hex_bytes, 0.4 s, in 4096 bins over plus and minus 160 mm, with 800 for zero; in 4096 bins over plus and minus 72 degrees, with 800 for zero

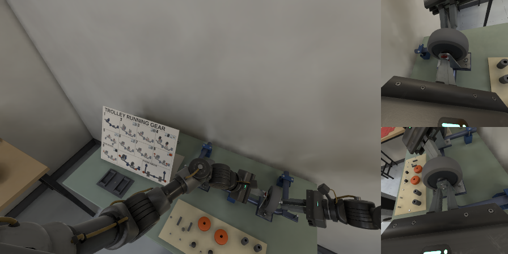R 358 681 240, -75 57 33, 44 6 90, 12. L 274 681 282, 83 56 -5, -38 49 -78, 0. Base. Camera 817, 0 73 69, 100 0 0

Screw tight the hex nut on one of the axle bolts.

7F27E9803A8D804BA7FFF800800800800800800FFF800800800
